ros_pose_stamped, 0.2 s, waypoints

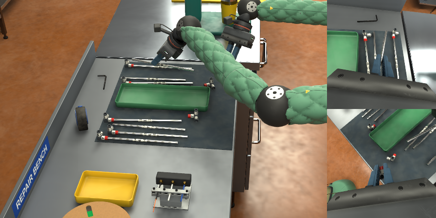R 888 415 978, -16 61 -78, 97 24 0, 12. L 1091 593 960, 55 34 -76, 52 -85 0, 7. Camera -308 1536 1990, 66 -46 -60, -60 -80 -5
right_pose: {position: {x: 0.8881, y: 0.4150, z: 0.9785}, orientation: {x: -0.580, y: -0.743, z: -0.205, w: 0.265}}
right_gripper: {position: 0.0125}
left_pose: {position: {x: 1.0912, y: 0.5927, z: 0.9597}, orientation: {x: -0.904, y: -0.255, z: -0.331, w: 0.092}}
left_gripper: {position: 0.0071}

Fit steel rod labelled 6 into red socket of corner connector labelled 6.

right_pose: {position: {x: 0.8667, y: 0.4260, z: 0.9797}, orientation: {x: -0.521, y: -0.786, z: -0.183, w: 0.279}}
right_gripper: {position: 0.0005}
left_pose: {position: {x: 1.0622, y: 0.5890, z: 0.9680}, orientation: {x: -0.924, y: -0.176, z: -0.334, w: 0.059}}
left_gripper: {position: 0.0003}
